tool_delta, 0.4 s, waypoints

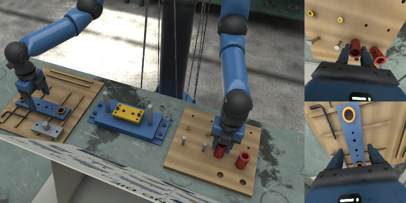R -428 782 691, 0 100 1, 36 -1 93, 73. L 242 790 488, 0 100 0, 94 0 -35, 35. Base. Camera 842, 1 75 66, 100 -1 0

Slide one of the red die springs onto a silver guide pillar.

R500500500 L500497457500500500465 B500500500
